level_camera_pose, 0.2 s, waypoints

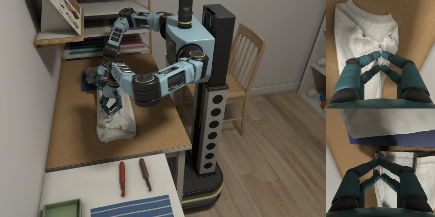R -343 812 1277, -34 94 -8, 91 35 20, 0, tips 19 -10 129, 19 5 128, -19 8 129, -19 -8 129. L -246 771 1004, -22 97 -13, -90 -25 -37, 0, tips 18 9 129, 19 -7 128, -19 -7 128, -19 8 129. Base. Camera 1640, 0 60 80, 100 0 0
R414703569466594492591535520000t500500500i500500500m500500500r500500500 L438693501478597487410475463000t500500500i500500500m500500500r500500500 B500500500

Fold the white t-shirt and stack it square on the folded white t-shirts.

R417706570454588490586547519000t500520489i500472480m500470479r500531479 L447699503471594481419465453000t500480489i500529480m500529480r500470480
